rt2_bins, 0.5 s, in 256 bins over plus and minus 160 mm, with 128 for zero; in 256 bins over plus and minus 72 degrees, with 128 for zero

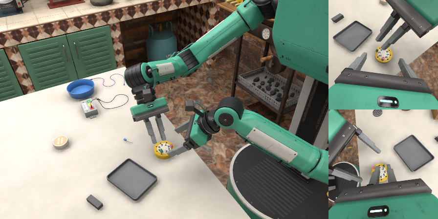R 688 -125 73, 10 60 -79, 99 -17 0, 21. L 646 -90 62, 48 -56 -68, -76 -65 0, 96. Camera 1008 416 686, -42 -66 -62, -82 57 -5

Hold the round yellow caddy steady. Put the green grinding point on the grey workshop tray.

0 129 135 108 128 128 128 206 141 111 98 128 128 133 39
